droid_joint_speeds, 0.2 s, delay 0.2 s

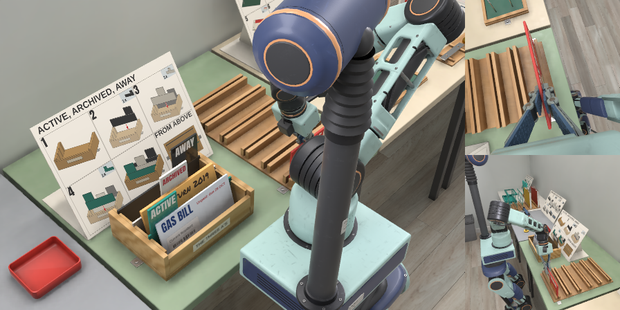R joints -84 -53 -107 143 -97 67 -44, 276 -265 88, 0 -38 -92, -100 -1 0, 5. Torso joints 384. Base. Camera -480 765 1237, 52 -52 -68, -71 -70 0

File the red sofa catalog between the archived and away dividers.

[0.22, 0.23, 0.36, 0.00, 0.39, -0.03, -0.26, 1.00, 0.000, 0.000, 0.000, 0.00]
